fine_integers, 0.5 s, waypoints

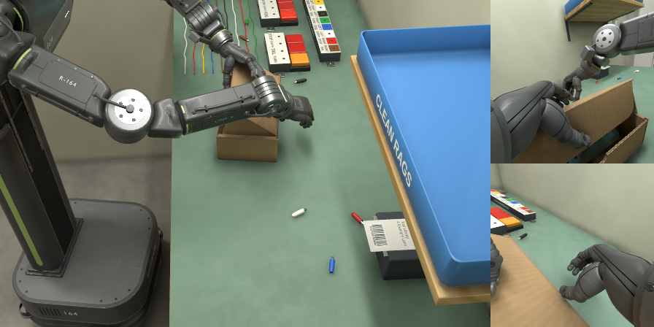R 671 -25 931, -15 39 -91, 93 37 0, 29, tips 13 19 104, 18 60 105, 4 60 106, -11 61 102, -23 63 92. L 548 10 984, 13 -59 -79, -95 14 -26, 67, tips 12 1 104, 18 -78 105, 3 -78 105, -11 -79 102, -23 -78 91. Base. Camera 652 -1052 1835, -6 69 -72, 100 9 0
67056,-2510,93142,-15525,-22865,-3407,2905,1278,1866,10420,1788,6045,10541,378,6018,10562,-1096,6088,10183,-2302,6284,9150,54822,1025,98382,16952,-21449,8323,6699,1231,146,10393,1755,-7802,10524,316,-7822,10531,-1072,-7851,10199,-2326,-7807,9061,0,0,0

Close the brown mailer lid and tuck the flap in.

66993,-2446,93008,-15541,-22844,-3411,3455,1478,1266,10520,1786,6084,10547,381,6022,10559,-1093,6092,10180,-2301,6225,9162,53792,1086,97023,16722,-21982,9775,5080,1064,-573,10492,1751,-7817,10522,323,-7781,10467,-1077,-7838,10203,-2302,-7856,9065,1,5,1
